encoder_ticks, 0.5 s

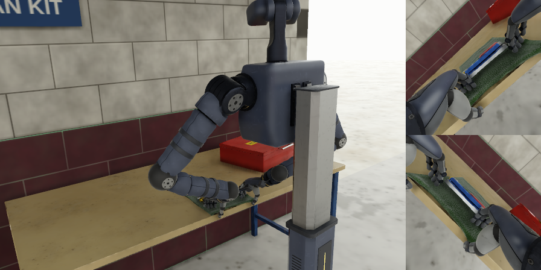R joints -4 38 -71 110 -50 -57 88, 290 -90 8, 27 5 -96, 94 20 28, 49, tips 14 15 124, 21 79 126, 4 79 125, -13 80 122, -28 81 109. L joints 22 39 -102 109 -43 -69 103, 302 89 10, 28 -7 -96, -93 23 -29, 49, tips 14 -15 124, 21 -78 126, 4 -79 125, -13 -79 122, -28 -81 109. Torso joints 872. Base. Camera -714 912 697, 77 -58 -25, -61 -79 -4
1998,2476,1235,3294,1480,1400,3047,49,14,15,124,21,79,126,4,79,125,-13,80,122,-28,81,109,2297,2497,889,3291,1562,1265,3218,49,14,-15,124,21,-78,126,4,-79,125,-13,-79,122,-28,-81,109,872,0,0,2048

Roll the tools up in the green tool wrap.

1998,2475,1235,3291,1485,1403,3047,49,15,15,124,21,79,125,4,78,125,-13,79,122,-28,81,109,2296,2495,890,3286,1562,1267,3219,49,15,-14,124,21,-79,126,4,-79,125,-13,-79,122,-28,-80,109,872,0,0,2048
